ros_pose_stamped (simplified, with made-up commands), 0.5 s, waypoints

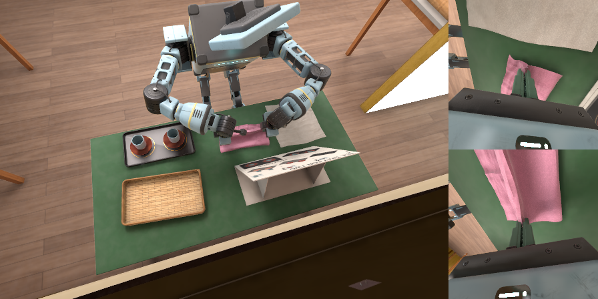R 517 -119 43, -28 1 -96, 96 -4 -28, 2. L 522 103 45, -29 2 -96, 96 -5 -29, 2. Base. Camera 989 -262 999, -38 13 -91, 23 97 4
right_pose: {position: {x: 0.5168, y: -0.1194, z: 0.0435}, orientation: {x: -0.715, y: -0.684, z: 0.101, w: 0.102}}
right_gripper: {position: 0.0017}
left_pose: {position: {x: 0.5217, y: 0.1035, z: 0.0446}, orientation: {x: -0.717, y: -0.682, z: 0.101, w: 0.107}}
left_gripper: {position: 0.0018}
base: {forward: 0.0000, left: 0.0000, turn_left: 0.000}

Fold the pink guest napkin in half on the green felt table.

right_pose: {position: {x: 0.4950, y: -0.1165, z: 0.0240}, orientation: {x: -0.723, y: -0.674, z: 0.103, w: 0.106}}
right_gripper: {position: 0.0000}
left_pose: {position: {x: 0.5069, y: 0.1056, z: 0.0255}, orientation: {x: -0.725, y: -0.672, z: 0.102, w: 0.109}}
left_gripper: {position: 0.0000}
base: {forward: -0.0003, left: 0.0002, turn_left: 0.000}
